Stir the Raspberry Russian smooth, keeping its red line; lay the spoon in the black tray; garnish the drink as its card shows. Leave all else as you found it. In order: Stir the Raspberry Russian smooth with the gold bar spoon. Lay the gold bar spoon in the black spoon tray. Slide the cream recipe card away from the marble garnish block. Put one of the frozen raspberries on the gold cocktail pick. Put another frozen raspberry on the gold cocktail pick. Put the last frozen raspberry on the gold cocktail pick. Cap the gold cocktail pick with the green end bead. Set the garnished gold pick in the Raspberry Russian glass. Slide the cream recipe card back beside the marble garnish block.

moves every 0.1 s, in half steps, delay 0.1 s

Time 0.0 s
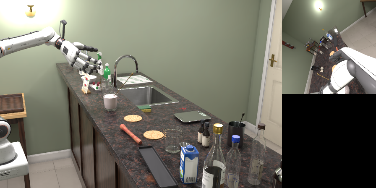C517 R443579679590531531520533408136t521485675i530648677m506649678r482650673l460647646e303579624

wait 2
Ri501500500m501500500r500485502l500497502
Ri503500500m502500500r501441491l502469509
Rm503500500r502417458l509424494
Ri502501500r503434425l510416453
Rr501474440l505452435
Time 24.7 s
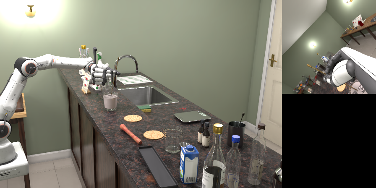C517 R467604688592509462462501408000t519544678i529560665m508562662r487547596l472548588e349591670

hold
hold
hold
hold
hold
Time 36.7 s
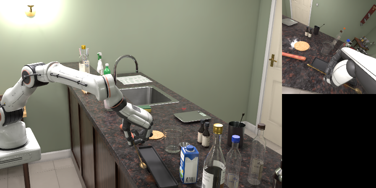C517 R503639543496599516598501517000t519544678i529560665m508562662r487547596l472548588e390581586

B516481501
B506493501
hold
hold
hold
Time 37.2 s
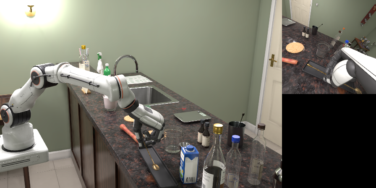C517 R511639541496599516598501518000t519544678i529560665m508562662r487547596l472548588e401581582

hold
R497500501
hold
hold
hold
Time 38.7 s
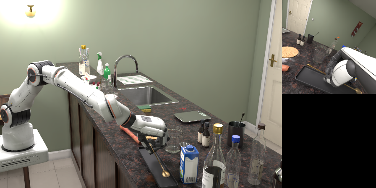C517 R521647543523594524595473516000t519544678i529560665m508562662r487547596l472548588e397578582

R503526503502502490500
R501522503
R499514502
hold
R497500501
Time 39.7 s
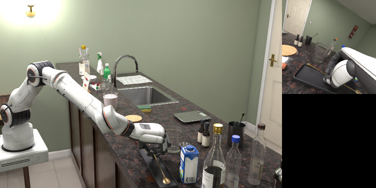C517 R522652544529592525593467514000t522540677i529560665m507560662r487547596l472548588e397579582

Rt505494499
Rt500491500m500499500
Rt495488500i500500501m500502500
Rt490487500
Rt488488500m500502501
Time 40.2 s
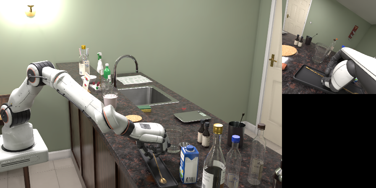C517 R522652544529592525593467514008t524531677i529560665m507559661r487547596l472548588e397579582

Rt488488499
Rt491490499
Rt495491500
R497508501t502496501
Rt508501502
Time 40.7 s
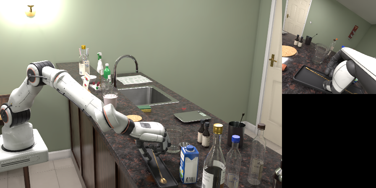C517 R522651544529592525593467514015t514524676i529560665m507560662r487547596l472548588e397579582

R497506501t508516501i504529512m501528514r499508494l499506496
R498496504t508513500i505538513m502537516r499510498
R498480505t505510499i504531508m502530511l499504498
R496456505t500500499m501514503l500502500
R489442506499500502500t498497500l500502501
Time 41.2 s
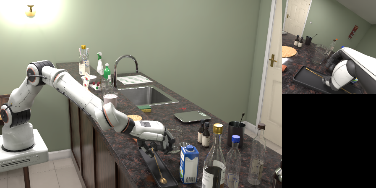C517 R522649544528592525593467514038t524538676i533597678m509597678r486556594l470554584e397578582

R469442519499500506500t498496500
R452448533498502510500
R440452552497502512500
R437452568497502516500
R440458580497500516500
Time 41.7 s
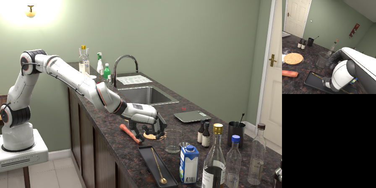C517 R511635552522595523596474513044t521534676i534599678m509600678r486557594l470556585e388568590

R447462588497498516500
R452466592495498515500
R455468596493498515500
R457472597494498513500
R459472600495496511500
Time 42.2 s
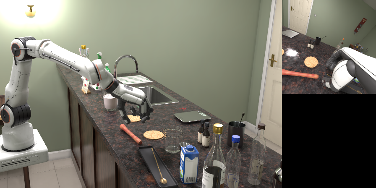C517 R497626576510598519598487514044t521534676i534599678m509600678r486557594l470556585e373556607

R461474601496496509500
R461476601495496506500
R461478601493494506500
R462478604493494506500
R466478601494496504500
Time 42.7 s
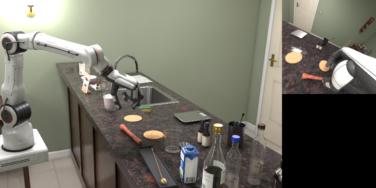C517 R485619606503599512598495518044t521534676i534599678m509600678r486557594l470556585e355551621

R465478603496494500500
R462480604496494500500
R463482602496494500500
R465482603496492498500
R467484599497492497500
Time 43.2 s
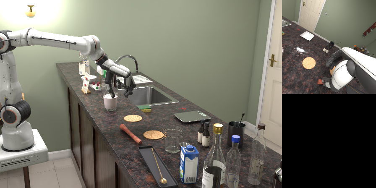C517 R477615631503600507597496522044t521534676i534599678m509600678r486557594l470556585e342551624

R465486598498492495500
R464484600498490495500
R463484602499490493500
R463486602501490494500
R461488601501490494500
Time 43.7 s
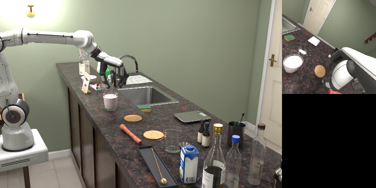C517 R467611659508600503595491530044t521534676i534599678m509600678r486557594l470556585e332552621

R463486597503488493500
R461486597504486491500
R459488596504488491500
R458490598506486492500
R457490597506484492500
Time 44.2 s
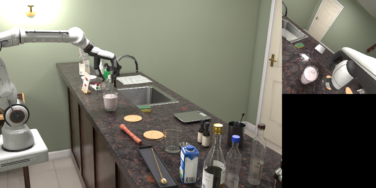C517 R456607689517598506589482541044t521534676i534599678m509600678r486557594l470556585e330553613

R457490597509484491500
R458492593509484491500
R463494582510484493500
R468496571509486495500
R478498549506490496500
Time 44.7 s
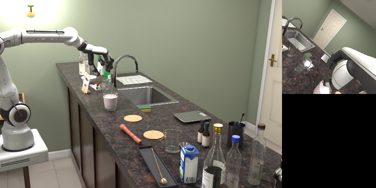C517 R446605712523596513582473551044t521534676i534599678m509600678r486557594l470556585e333553610

R487500529505494498500
R495500511
hold
hold
hold
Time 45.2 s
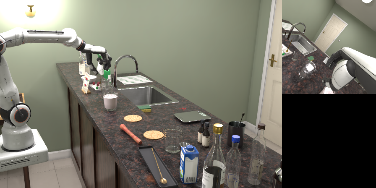C517 R444605718524596516579471554044t521534676i534599678m509600678r486557594l470556585e335552610

hold
hold
R502500495
R503500493
hold
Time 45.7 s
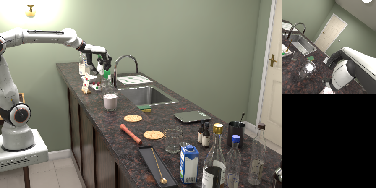C517 R444605717524596516579471554044t521534676i534599678m509600678r486557594l470556585e334553610

hold
hold
B500503500
B501512500
B503525500
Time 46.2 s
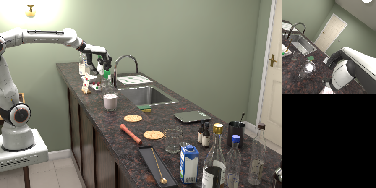C517 R444605718524596517579471554044t521534676i534599678m509600678r486557594l470556585e334553612

B504537500
B505547499
B506555499
B507560499
B507562500
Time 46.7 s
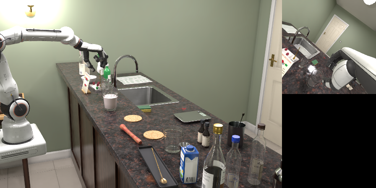C517 R434605743524596517579471553044t521534676i534599678m509600678r486557594l470556585e323553636

B507561500
B507560499
B506555499
B505549499
B504541500
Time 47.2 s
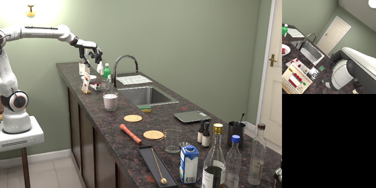C517 R422605773524596516580471553044t521534676i534599678m509600678r486557594l470556585e312553666

B503530500
B502519500
hold
hold
hold
